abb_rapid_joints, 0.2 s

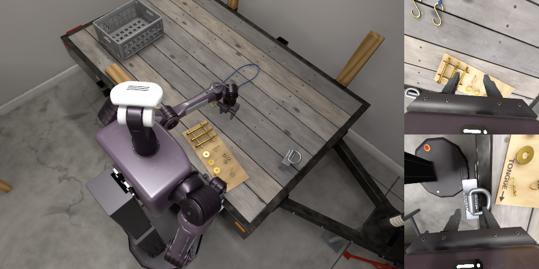R joints -29 7 -19 104 13 -74 -84, 270 -147 816, 0 0 -100, 100 1 0, 50. L joints 38 -3 -5 52 -37 -90 56, 613 127 959, 1 0 -100, 23 -97 0, 56. Torso joints 911. Base. Camera -94 -361 2246, 35 33 -88, 73 -68 4
T_ROB_R: MoveAbsJ [-28.6,6.6,-18.7,103.7,12.8,-73.9,-83.5], vmax, fine, tool0;
T_ROB_R: g_MoveTo 50.1;
T_ROB_L: MoveAbsJ [38.1,-3.5,-4.8,52.1,-37.0,-89.9,56.4], vmax, fine, tool0;
T_ROB_L: g_MoveTo 56.1;
Set_torso [910.9];
Set_base [0.0,0.0,0.0];

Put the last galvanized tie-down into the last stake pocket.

T_ROB_R: MoveAbsJ [-28.6,6.1,-17.9,103.5,12.2,-73.9,-83.9], vmax, fine, tool0;
T_ROB_L: MoveAbsJ [38.5,-3.5,-5.3,51.4,-36.6,-89.6,56.4], vmax, fine, tool0;
Set_base [5.1,-15.6,0.0];
